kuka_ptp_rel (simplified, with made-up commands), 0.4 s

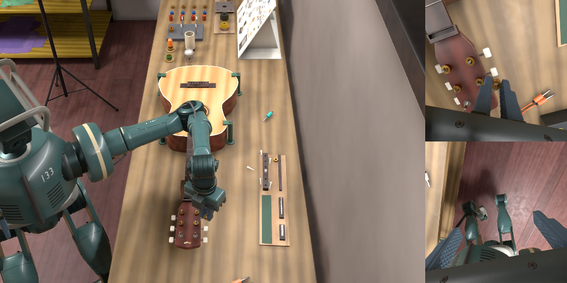R joints 155 34 -111 98 -36 102 -120, 324 -140 1132, 0 0 -100, 0 -100 0, 110. L joints -41 100 58 106 -79 104 143, 376 429 935, 0 2 -100, 88 48 1, 13. Torso joints 246. Base. Camera 1218 15 2132, -64 34 -69, 48 88 -2

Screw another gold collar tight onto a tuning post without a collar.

L: PTP_REL {A1 -1.52, A2 6.62, A3 -1.48, A4 1.17, A5 3.41, A6 -5.27, A7 12.32}
L: GRIP(7.8)
